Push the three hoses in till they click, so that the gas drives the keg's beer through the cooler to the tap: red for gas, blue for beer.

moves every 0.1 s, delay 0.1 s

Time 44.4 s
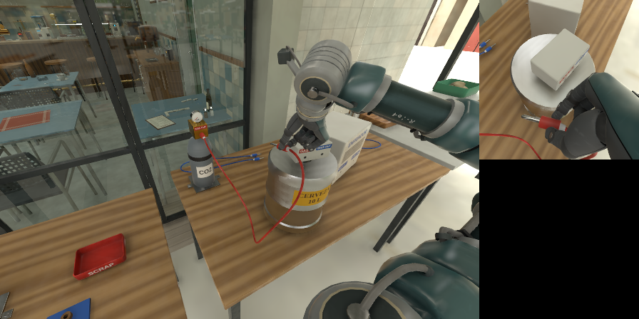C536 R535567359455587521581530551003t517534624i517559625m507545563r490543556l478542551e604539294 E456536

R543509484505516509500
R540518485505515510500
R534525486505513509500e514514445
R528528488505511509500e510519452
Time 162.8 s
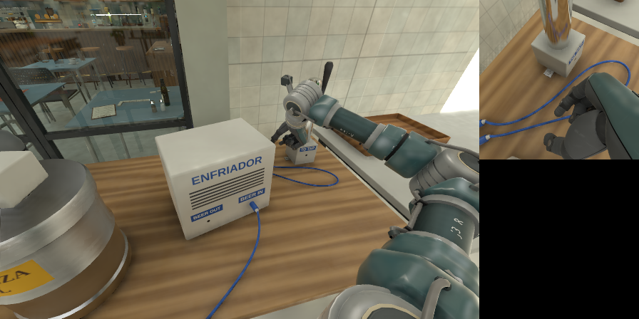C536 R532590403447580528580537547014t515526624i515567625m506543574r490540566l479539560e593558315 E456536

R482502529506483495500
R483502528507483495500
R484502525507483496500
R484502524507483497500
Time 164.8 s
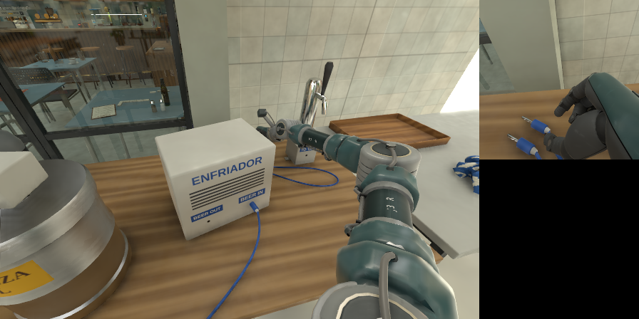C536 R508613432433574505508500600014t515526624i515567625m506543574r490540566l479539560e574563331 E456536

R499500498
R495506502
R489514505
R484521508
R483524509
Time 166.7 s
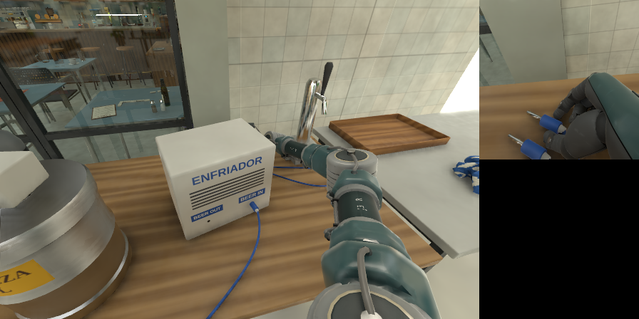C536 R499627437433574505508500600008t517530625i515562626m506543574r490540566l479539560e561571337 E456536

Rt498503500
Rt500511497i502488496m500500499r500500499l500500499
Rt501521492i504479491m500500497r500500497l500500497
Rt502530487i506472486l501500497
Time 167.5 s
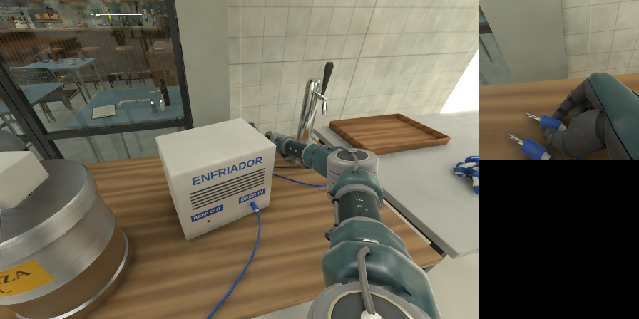C536 R499627437433574505508500600003t517533624i516558625m507544570r490540562l479539556e562571336 E456536

R511471496t500517495i503483494m500500497r500500497l500500498
R509475496t500513496i503486495m500500497l500500498
R507481497i502486495m500500497r500501497l500501498
R503489498i502486495m500500497
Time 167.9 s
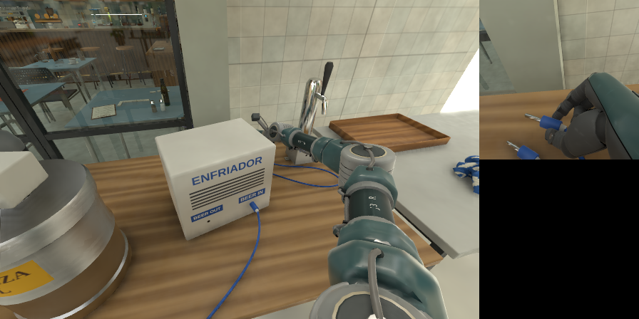C536 R504616437433574505508500600004t516533624i517559626m507544566r490540559l479540553e568566334 E456536

Rm500501498l500501499
Rm500501498r499501499l500501499
hold
hold
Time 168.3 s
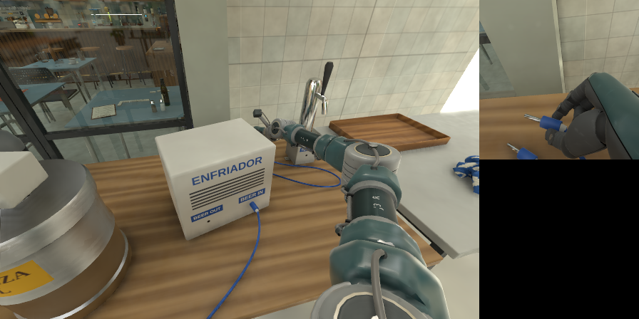C536 R505615437433574505508500600004t515533624i516559626m507545563r490541557l478541551e568566334 E456536

Rt502514496r500502499
R500499497
hold
R500498497
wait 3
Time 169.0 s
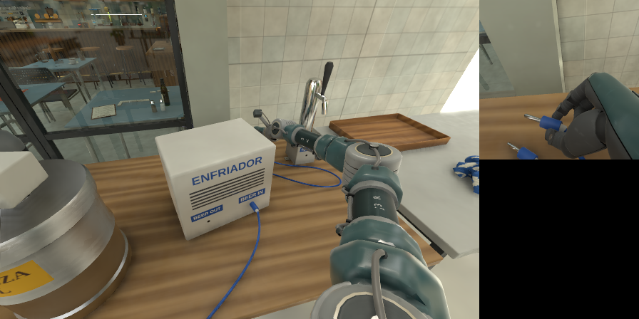C536 R505615436433574505508500600005t516532625i516559626m507545563r490543556l478542551e568566334 E456536

R503490494499503501500
R508482489499506502500
R516479481498510503500
R522482475497514503500
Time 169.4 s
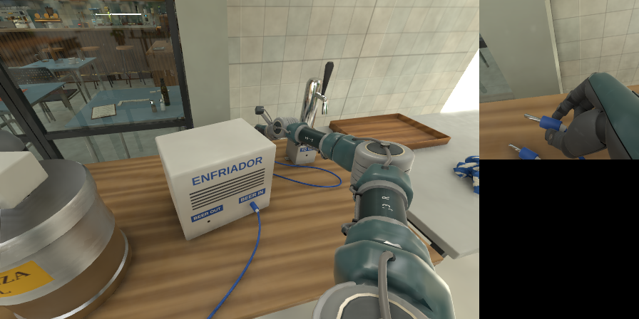C536 R507610434432573508513501599005t516532625i516559626m507545563r490543556l478542551e572564332 E456536

R527487470496516503500
R529490467496517504500t503517494i502484494
R532494465497518503500t503515495i502485495
R535496464498518502500t504517494i503484494e531495468
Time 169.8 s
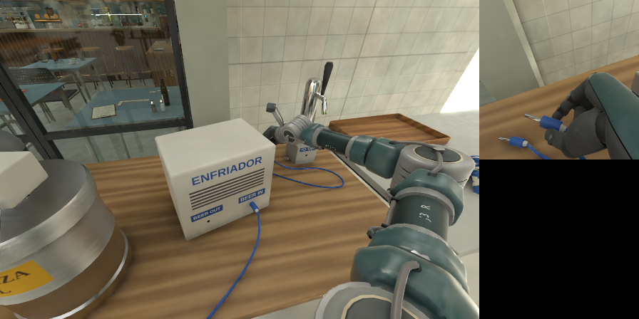C536 R519605423433571521536507593004t516533624i516559626m507545563r490543556l478542551e586559322 E456536

R537498464498518502500t503519493i503481492e529497467
R538500464498519502500t502522492i504478491e526498467
R539502466498519501500t502524491i505475489e522498468
R540505467498518500500t502527489i505473488e519498469
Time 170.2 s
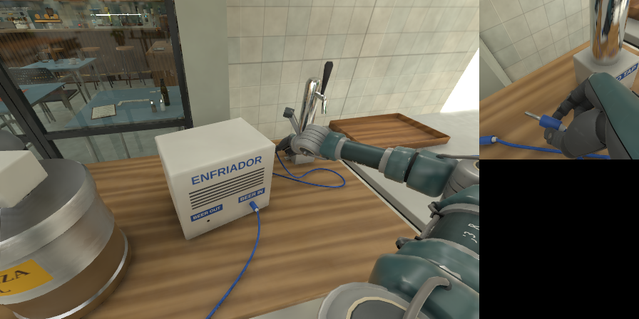C536 R537605408440570539562510577004t518533624i516559626m507545563r490543556l478542551e601557305 E456536

R540507470497518499500t502528488i505472486e515499473
R539509473497518499500
R537510478497518499500i505472487
R536512481497518499500t502525490i504475489
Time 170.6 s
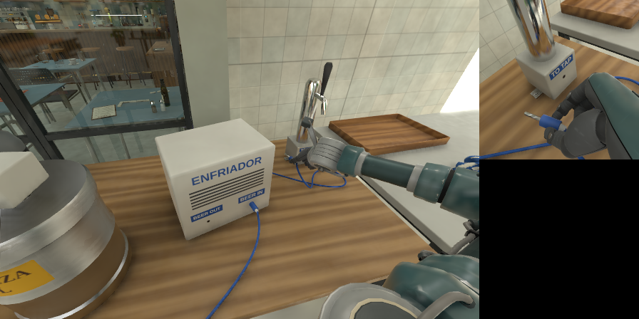C536 R554609397453573550581512558003t518533624i516559626m507545563r490543556l478542551e607557294 E456536

R533513486498518499500t501521492i503478491
R531514490498518500500t501513496i502485495
R526514495498517500500e499505503
R522513501498515500500t506513496i492486494
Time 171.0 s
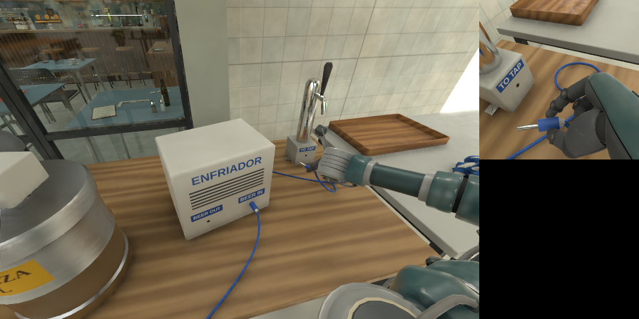C536 R568615393467574558593513535004t514533624i519559626m507545563r490543556l478542551e608557292 E456536

R514511507499511501500t508513496i499485494
R506509510499507501500t506514496i501487495
R501504507
R500501502t500514496
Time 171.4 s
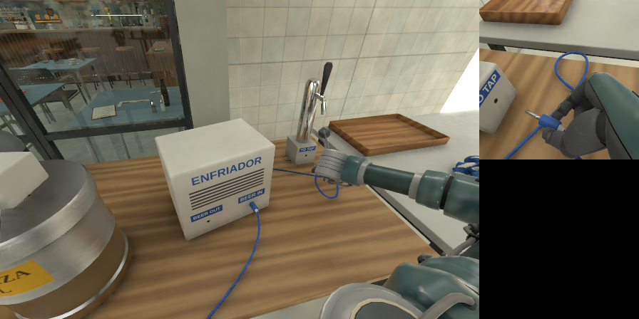C536 R573619397473575561596515524005t520532625i516559626m507545563r490543556l478542551e606558295 E456536

hold
hold
hold
Rt499514496
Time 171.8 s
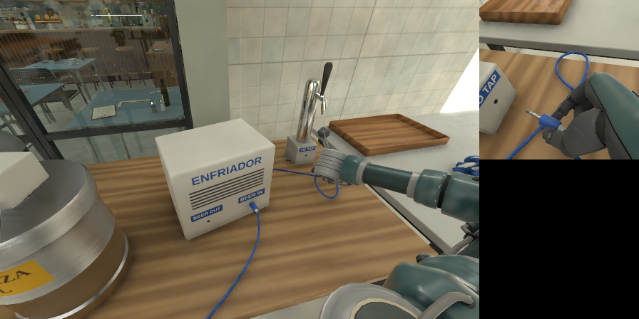C536 R573619397473575561596514524005t520532625i516559626m507545563r490543556l478542551e606558296 E456536

R499500500
hold
hold
hold
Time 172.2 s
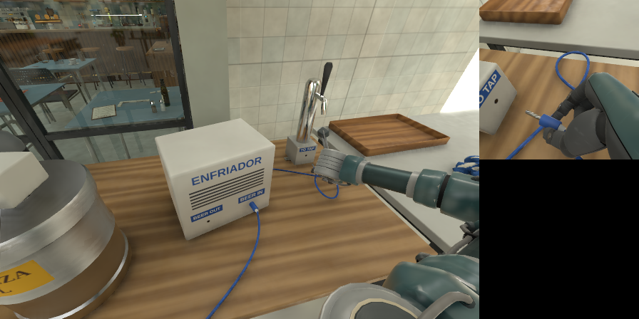C536 R573619397473575561596514524005t519533625i516559626m507545563r490543556l478542551e606558296 E456536

R501499507501497500500
R502499515501493500500
R502499521501490500500
R502499522500489500500
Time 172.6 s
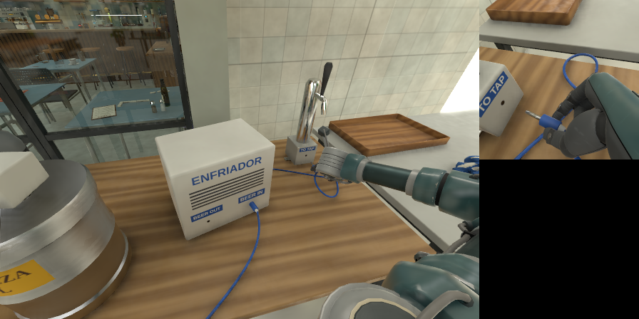C536 R573619403468574559593514533005t519532625i516559626m507545563r490543556l478542551e605557297 E456536

R502500519500490500500t499517494i503484494
R503500514501493500500t499520493i503481493
R502499507501496499500t500523491i504479491
Rt500526490i504477490
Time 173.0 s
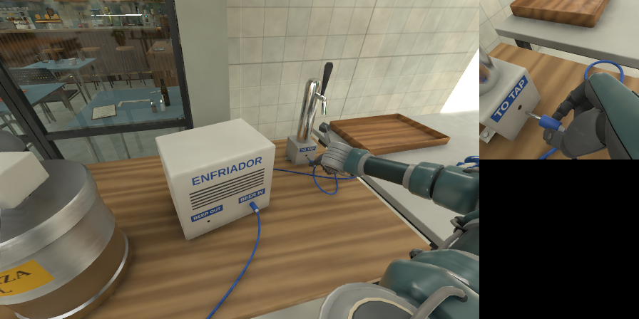C536 R573619409462574555589514543005t518532625i516558625m507545563r490543556l478542551e604557300 E456536

R501499499500500500500t501529488i505475488
Rt501520493i501480492
Rt502514496i500487495
hold
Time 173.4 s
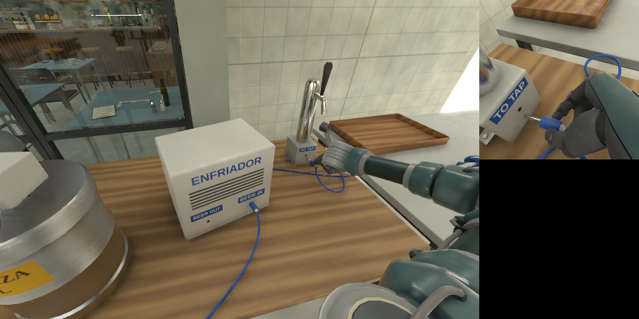C536 R574619409462574555589514543004t516532625i516558626m507545563r490543556l478542551e604557299 E456536

hold
hold
R499499500500503500500
R498499502500506500500
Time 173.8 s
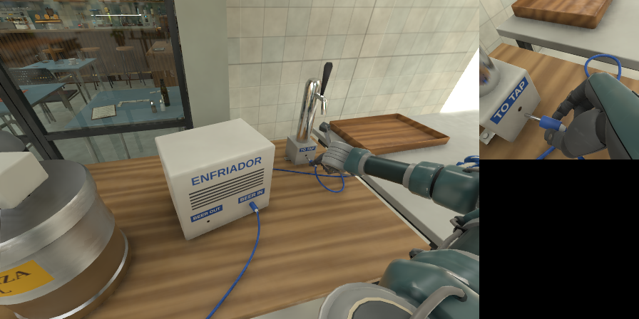C536 R574619409462574555589514543005t516532625i516559626m507545563r490543556l478542551e604557299 E456536

R496499504500507500500
R497499505500507500500
R497499506
R498499507
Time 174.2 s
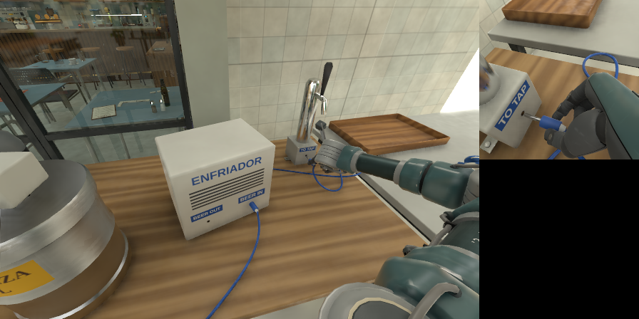C536 R573619411467574559593514534005t516532625i516559626m507545563r490543556l478542551e602558303 E456536

R498499505
hold
R500499499
hold
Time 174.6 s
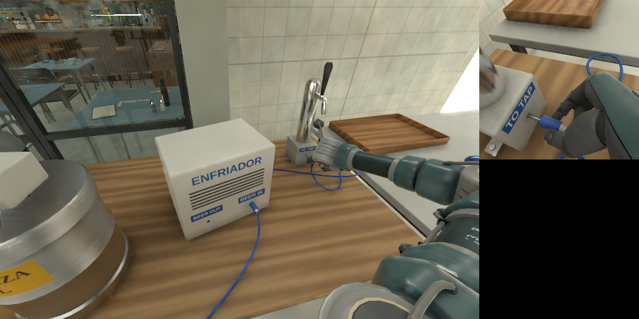C536 R572619413468574559593514534005t516532625i516559626m507545563r490543556l478542551e601558305 E456536

hold
hold
R499498499499503500500
R499498499499507500500
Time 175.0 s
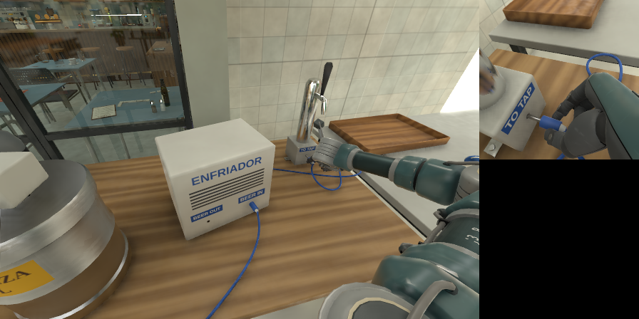C536 R572619413468575559594514532005t516532625i516559626m507545563r490543556l478542551e600558305 E456536

R498497499499508499500
R498498499499507499500
hold
hold
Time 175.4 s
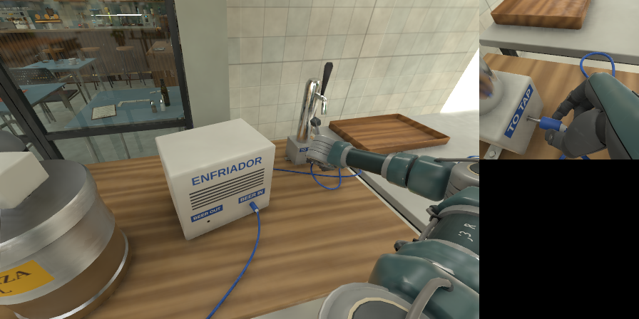C536 R572618413474576560596514523005t516532625i516559626m507545563r490543556l478542551e599558308 E456536

hold
Rt504515496i502487496
hold
hold
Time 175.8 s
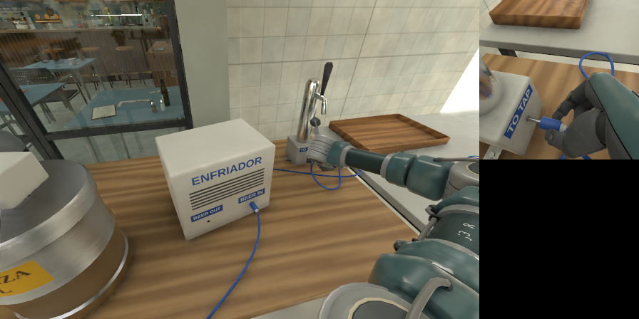C536 R572618413474576560596514523005t516532625i516559626m507545563r490543556l478542551e599558308 E456536

hold
R499498501
R497497504t504518494i503483494
R496497506t504520492i503481492
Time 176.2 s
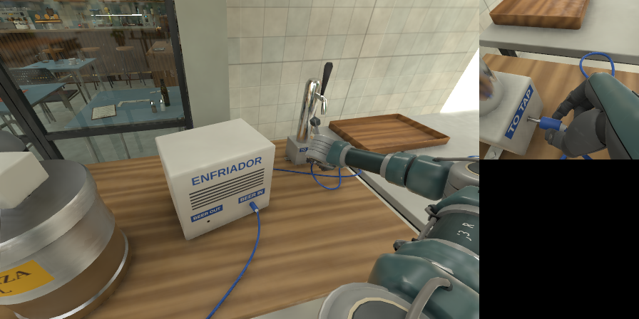C536 R572618414474576560596514523004t516533625i516559626m507545562r490543556l478542551e599558308 E456536

R495497507t504518493i503482493
Rt506522492i504478491
R496498504t507525490i505475489
Rt508529488i506472486
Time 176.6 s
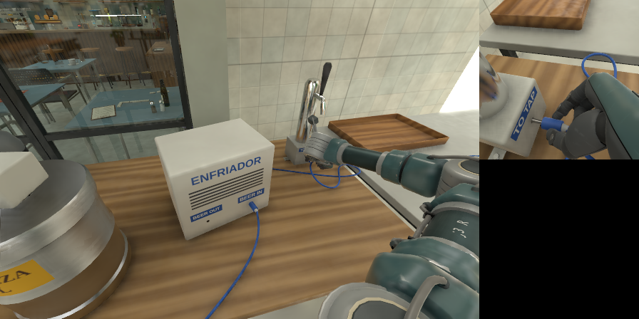C536 R571618415475576560596514523004t514533624i516559626m507545562r490543556l478542551e597558310 E456536

Rt508532486i506469484
Rt509535483i508466481
Rt509537482i508465481
hold
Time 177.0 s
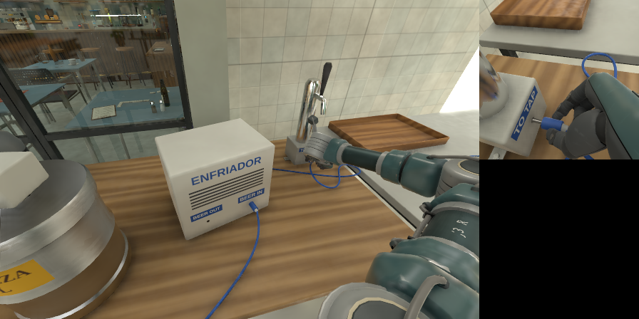C536 R571618415475576560596514523003t515533624i516558626m507545562r490543556l478542551e597558310 E456536

hold
hold
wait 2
R500499499
R502500495e505502494
